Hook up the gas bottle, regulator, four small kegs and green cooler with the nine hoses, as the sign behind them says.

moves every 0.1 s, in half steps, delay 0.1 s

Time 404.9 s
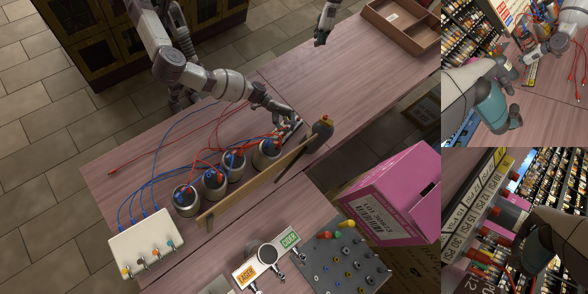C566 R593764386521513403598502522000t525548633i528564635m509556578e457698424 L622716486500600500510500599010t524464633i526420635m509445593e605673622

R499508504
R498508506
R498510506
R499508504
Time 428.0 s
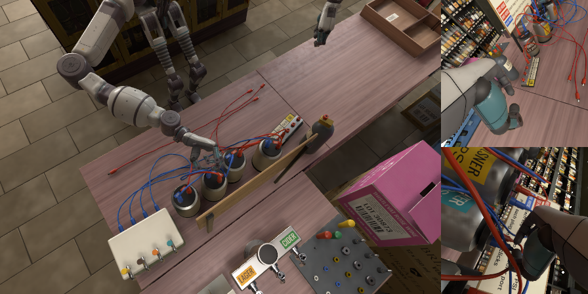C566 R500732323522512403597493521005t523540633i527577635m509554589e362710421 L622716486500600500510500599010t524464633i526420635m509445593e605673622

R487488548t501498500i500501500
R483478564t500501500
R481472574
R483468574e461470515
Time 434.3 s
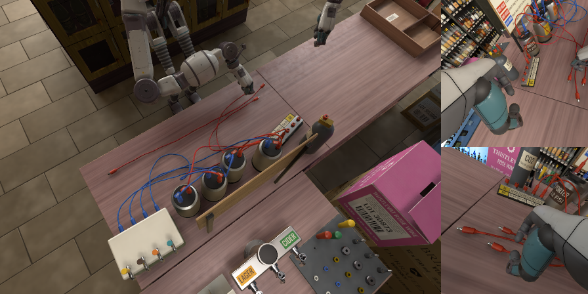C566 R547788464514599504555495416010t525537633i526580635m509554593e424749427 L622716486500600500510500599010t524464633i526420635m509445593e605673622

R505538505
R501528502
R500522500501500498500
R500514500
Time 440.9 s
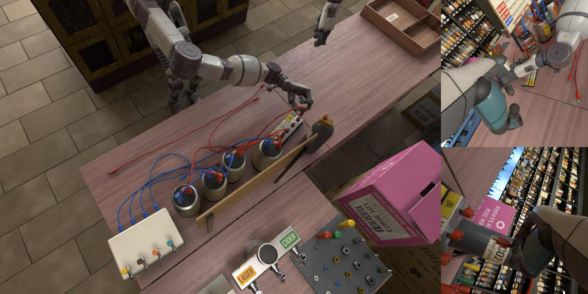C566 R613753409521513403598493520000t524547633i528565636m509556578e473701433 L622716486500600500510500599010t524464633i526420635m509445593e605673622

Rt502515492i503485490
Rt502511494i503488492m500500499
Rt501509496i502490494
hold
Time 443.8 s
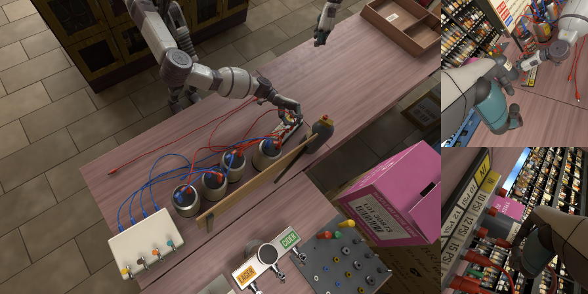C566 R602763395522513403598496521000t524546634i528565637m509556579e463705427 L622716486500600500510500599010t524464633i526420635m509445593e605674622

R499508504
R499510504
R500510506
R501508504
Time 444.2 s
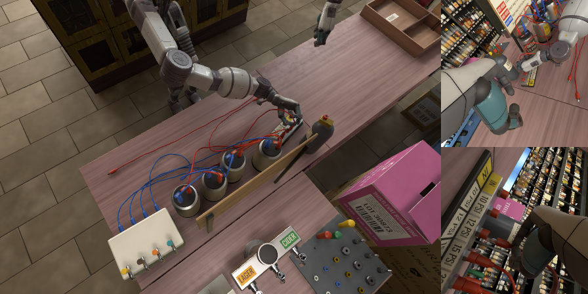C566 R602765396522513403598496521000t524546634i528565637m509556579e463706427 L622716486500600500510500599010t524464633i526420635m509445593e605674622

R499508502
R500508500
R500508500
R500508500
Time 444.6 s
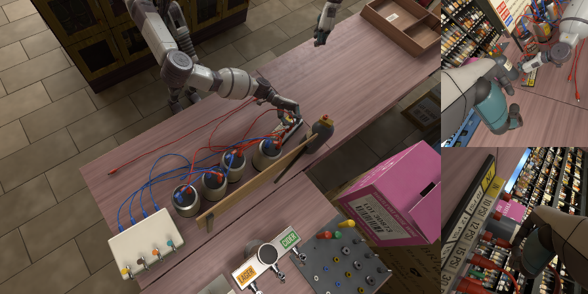C566 R602767396522513403598496521000t524546634i528565637m509556579e463707427 L622716486500600500510500599010t524464633i526420635m509445593e605674622

R500512500t501511495i502489493
R500516500t502513493i503486491e505502503
R501502498t502515492i503485490
Rt503516491i504484489
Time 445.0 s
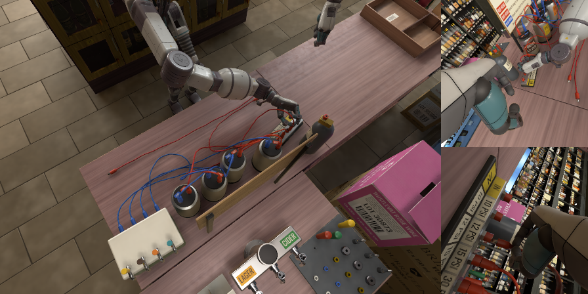C566 R602767397522512403598496521000t524547634i528565637m509556579e464707428 L622716486500600500510500599010t524464633i526420635m509445593e605673622

hold
hold
hold
hold
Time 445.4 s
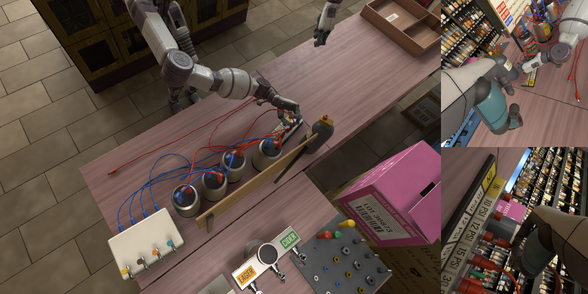C566 R602767396522513403598496521000t524547633i528565637m509556579e464707428 L622716486500600500510500599010t524464633i526420635m509445593e605673622

Rt503517491i504483489
Rt503519489i504481486
Re496508499
R500506500
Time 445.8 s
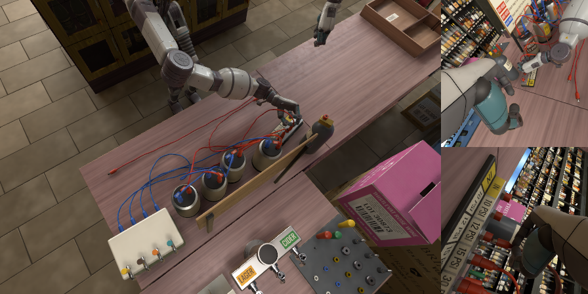C566 R602767396522513403598496521000t524547633i528565637m509556579e464707428 L622716486500600500510500599010t524464633i526420635m509445593e605673622

R498510499
R500514500
R500516500
R501502498
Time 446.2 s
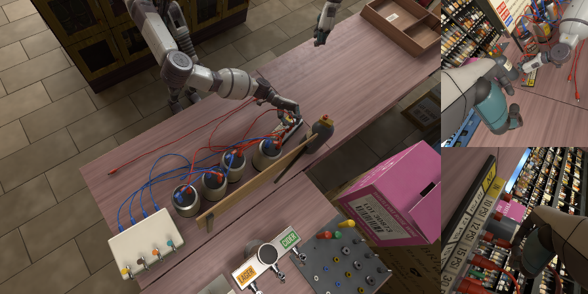C566 R602767397522512403598496521000t524547633i528566637m509556579e463708428 L622716486500600500510500599010t524464633i526420635m509445593e605673622

hold
hold
hold
hold
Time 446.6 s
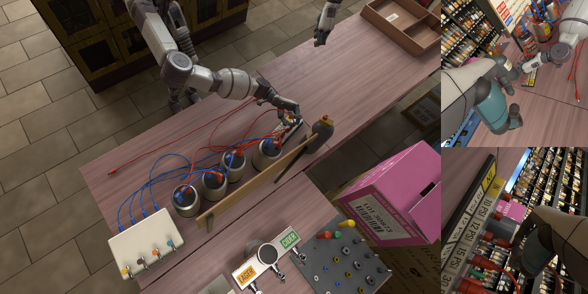C566 R602767396522513403598496521000t524547633i528566637m509556579e463708428 L622716486500600500510500599010t524464633i526420635m509445593e605674622

hold
R500504500
hold
R500502500
R498496499
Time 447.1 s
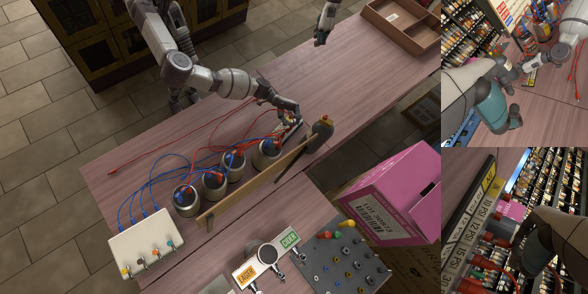C566 R602767396522513403598496521000t524547633i528566637m509556579e463708428 L622716486500600500510500599010t524464633i526420635m509445593e605673622

R498492499
R500490500t502517491i503482488
R500492500t502513493i503486490m500500499
Rt501509495i502490493m500501498
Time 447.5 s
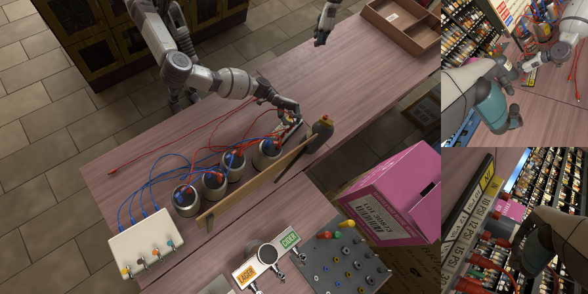C566 R602766396522513403598496521000t524547633i528565637m509556579e462707427 L622716486500600500510500599010t524464633i526420635m509445593e605673622

Rt501509496m500500499
hold
Rm500500501
Ri499490494m500500501
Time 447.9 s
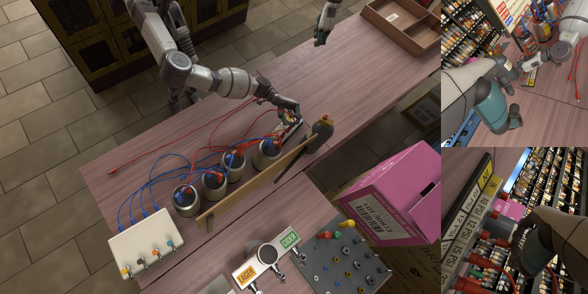C566 R602765396522513403598496521000t526547633i531565636m509556577e462707427 L622716486500600500510500599010t524464633i526420635m509445593e605673622

hold
hold
hold
hold
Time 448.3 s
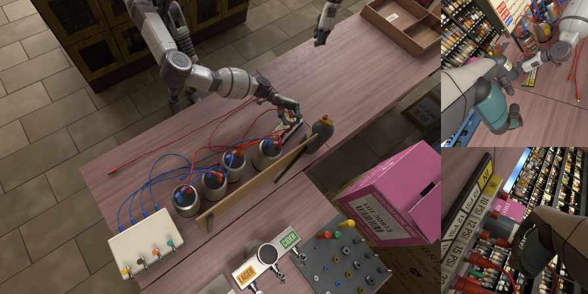C566 R602765396522513403598496521000t524547633i529566637m509556578e462707427 L622716486500600500510500599010t524464633i526420635m509445593e605673622

hold
R501500502
R500500506
R500504506
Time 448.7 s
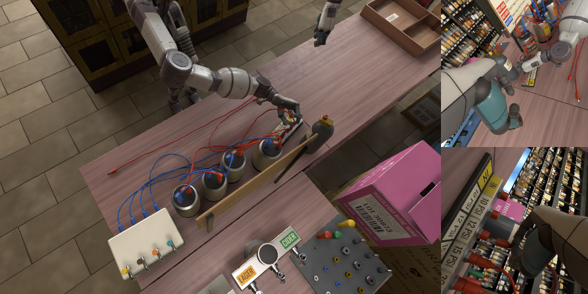C566 R602765397522513403598496521000t524547633i529566637m509556578e462707427 L622716486500600500510500599010t524464633i526420635m509445593e605673622

R499506504
R499508502
R499508502
R498510499
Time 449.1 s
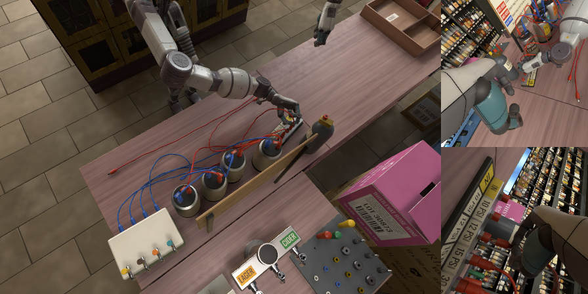C566 R602766398522513403598496521000t524547633i529566637m509556578e463708427 L622716486500600500510500599010t524464633i526420635m509445593e605673622

R498510499
R496514499t501510495i501488493
R496518501t501507496i501491494m500499502
R502500499t501504498i501494496m500499504
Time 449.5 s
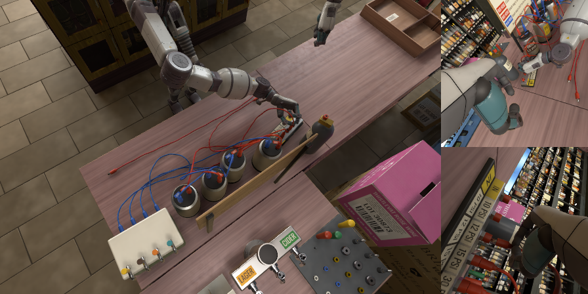C566 R601767398522512403598495521000t524547633i528566637m509556578e463709427 L622716486500600500510500599010t524464633i526420635m509445593e605673622

Rt501503498m500499505
Rt501504498m500499505
Rt501505498
Ri501493496m500500502
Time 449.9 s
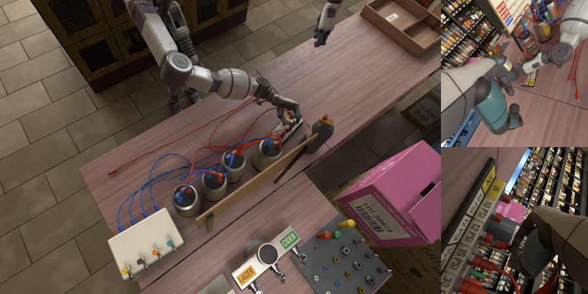C566 R602767397522513403598496521000t524546633i528566636m509554585e462709427 L622716485500600500510500599010t524464633i526420635m509445593e605674622

Rt501507497
Ri501492495
R500502500m500500498
Rt501508496i502491494m500500497
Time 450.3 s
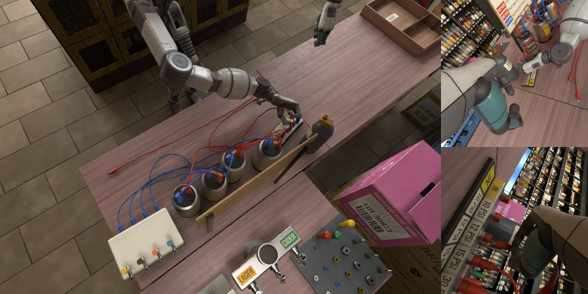C566 R602767398522513403598496521000t524546633i528566636m509554586e462709427 L622716486500600500510500599010t524464633i526420635m509445593e605673622

Rt501509496m500500496
Ri501490494
Rm500501497
hold
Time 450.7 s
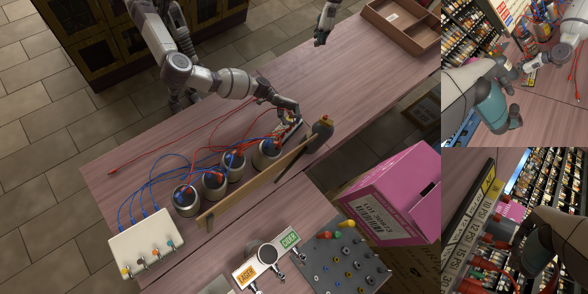C566 R602767398522513403598496521000t524547633i527566636m509555581e462709427 L622716486500600500510500599010t524464633i526420635m509445593e605673622

Rt501509495m500501498
hold
hold
R500496500
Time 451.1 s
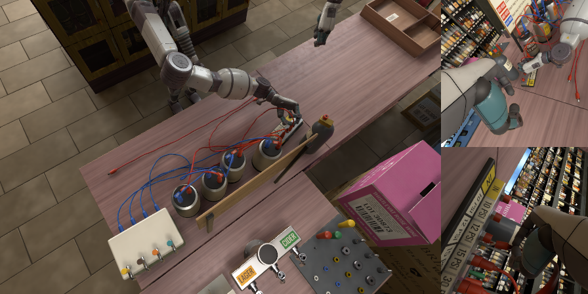C566 R602767398522513403598496521000t524547633i527566636m509556579e462709427 L622716486500600500510500599010t524464633i526420635m509445593e605673622

R500492500
R500490500
R500492500
hold
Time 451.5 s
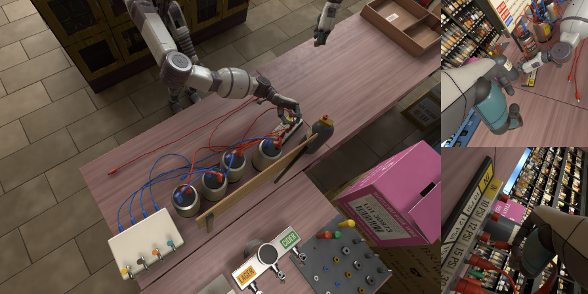C566 R602765398522513403598496521000t524547633i527566636m509556579e462708427 L622716486500600500510500599010t524464633i526420635m509445593e605673622

R500498500
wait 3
R502500499503500497500
R505502495506500493500
R508504494508500492500
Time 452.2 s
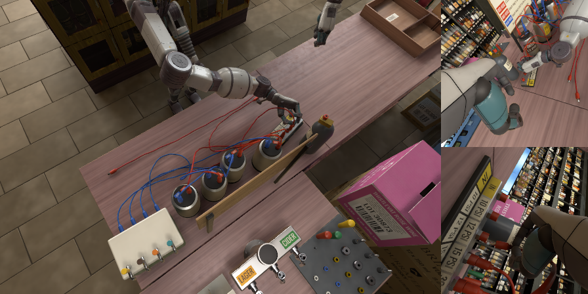C566 R602765398522513403598495521000t524547633i528566636m509556579e462709427 L622716486500600500510500599010t524464633i526420635m509445593e605673622

R508506494506500491500
R503506497504500493500
R501506498
R498506499
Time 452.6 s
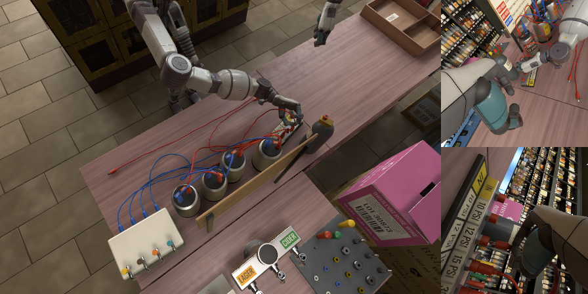C566 R603766396523516404597488521000t524547633i528566636m509556579e462712427 L622716486500600500510500599010t524464633i526420635m509445593e605673622

R498508501e502498501
R495510503
R496508501
R494510500
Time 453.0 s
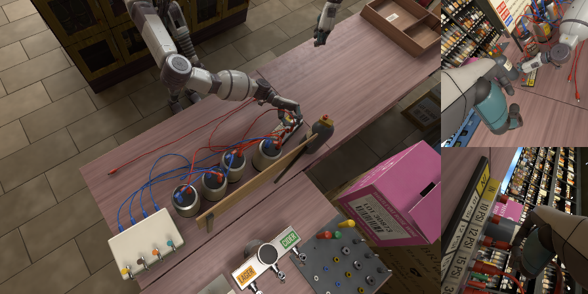C566 R603768397523516404597488521000t524547633i528566636m509556579e462712427 L622716486500600500510500599010t524464633i526420635m509445593e605674622

R494510500
R494508500
hold
hold
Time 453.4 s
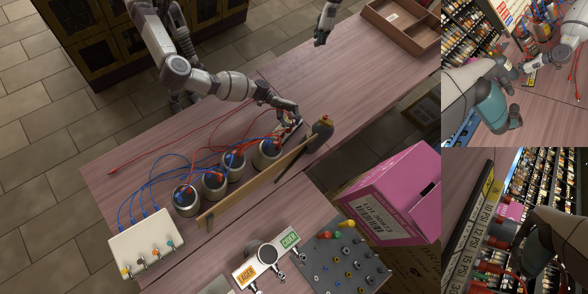C566 R601770397523516404597488521000t524547633i528566636m509556579e461713427 L622716486500600500510500599010t524464633i526420635m509445593e605674622

hold
hold
R500494500
R500488500
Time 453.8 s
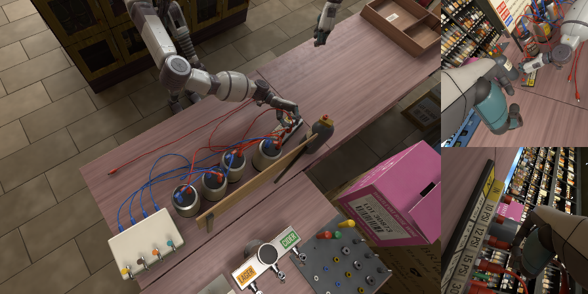C566 R601770397523516404597488521000t524547633i528566636m509556579e461713427 L622716486500600500510500599010t524464633i526420635m509445593e605674622

R500480500
R500478500
R500480500
R502484501
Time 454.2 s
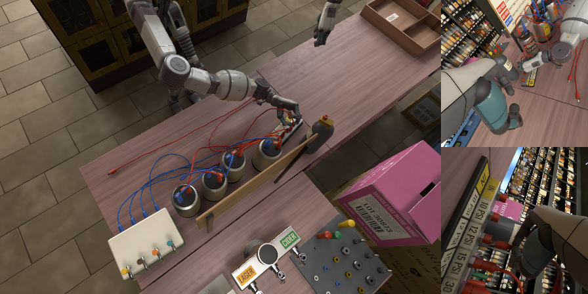C566 R601766397523516404597488521000t524547633i528566636m509556579e460712426 L622716486500600500510500599010t524464633i526420635m509445593e605674622

Re502488501
hold
hold
hold
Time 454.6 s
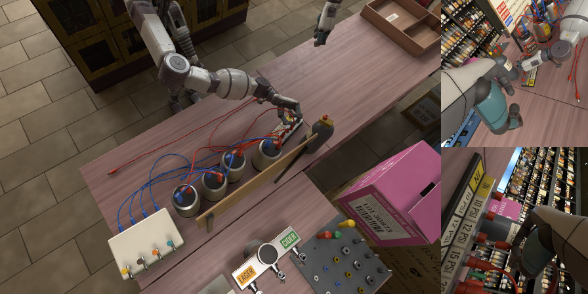C566 R602764397523516404597488521000t524547633i528566636m509556579e460710426 L622716486500600500510500599010t524464633i526420635m509445593e605673622

hold
hold
R499500504
R496502507
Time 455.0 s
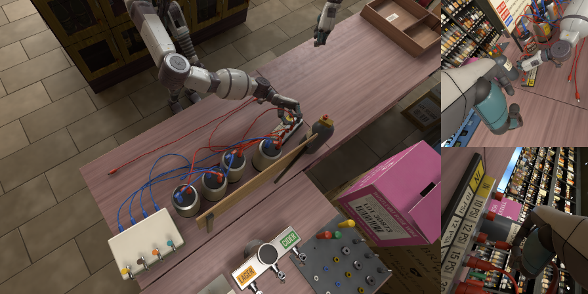C566 R602764397523516404597488521000t524547633i528566636m509556579e460710426 L622716486500600500510500599010t524464633i526420635m509445593e605673622

R496506509
R498508508
R498508506
R499506504
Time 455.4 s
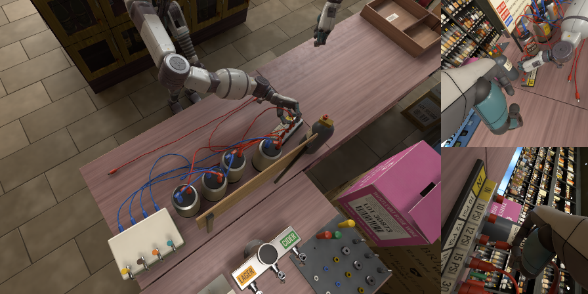C566 R601766398523516404597488521000t524547633i528566636m509556579e460710426 L622716486500600500510500599010t524464633i526420635m509445593e605673622

R498506501
R500508500
R498510499
R498510501
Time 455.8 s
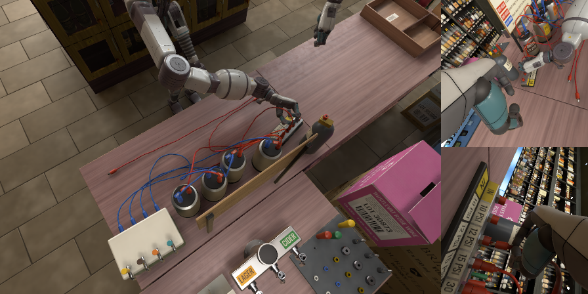C566 R601767399523516404597488521000t524547633i528566636m509556579e460712427 L622716486500600500510500599010t524464633i526420635m509445593e605673622

R498514501t502511494i503488492
R498516499t502513493i503486491
R501502498t503516491i504484489
Rt503517491i504483489
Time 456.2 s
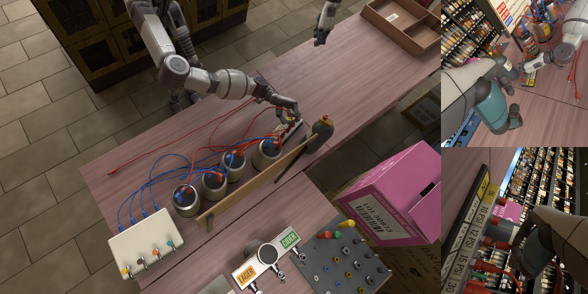C566 R600767400523516404597488521000t524547633i528566636m509556579e460712427 L622716486500600500510500599010t524464633i526420635m509445593e605673622

R503502495
hold
hold
hold
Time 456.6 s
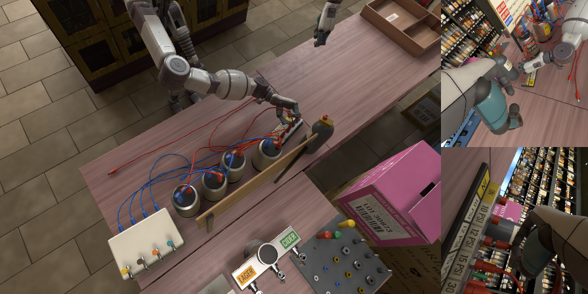C566 R601768399523516404597488521000t524547633i528566636m509556579e460712427 L622716486500600500510500599010t524464633i526420635m509445593e605673622

Rt502515492i503485490m500500499
Rt502511495i503488493
Rt501509496i502490494
R500502500
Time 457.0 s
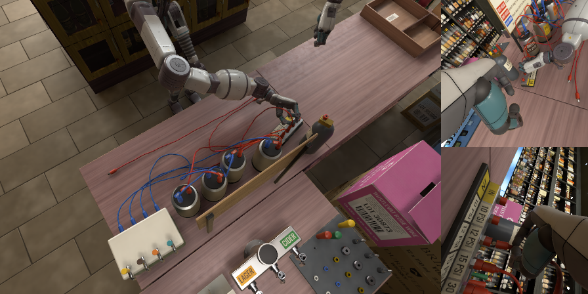C566 R601768399523516404597488521000t524547634i527566637m509556578e460712427 L622716486500600500510500599010t524464633i526420635m509445593e605673622

R501504498
R501508498t501509495
R500510500t501511494i502488492
R500512500t502513493i503486491
Rt501515492i501484490
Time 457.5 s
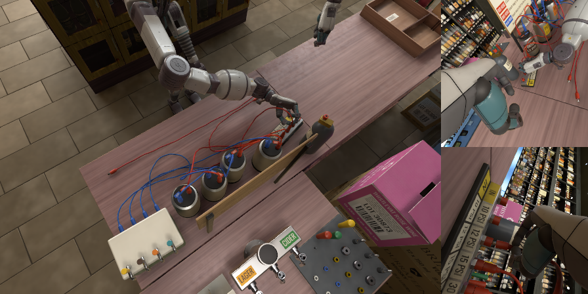C566 R601768399523516404597488521000t525547634i530566637m509556578e460713427 L622716486500600500510500599010t524464633i526420635m509445593e605673622

R498510499t501517490i500483488
Rt503518490i504481487
Rt503519489i504480486
hold
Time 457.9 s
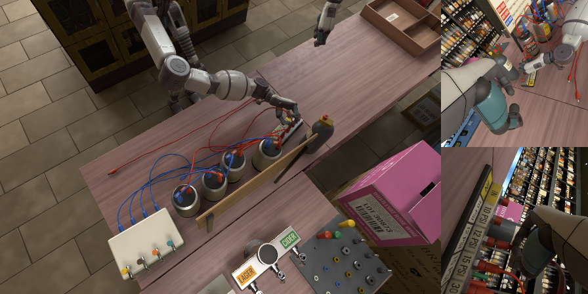C566 R601769399523516404597488521000t524547633i528566637m509556578e460714427 L622716486500600500510500599010t524464633i526420635m509445593e605673622

hold
hold
R502506492t503519489
R505508489
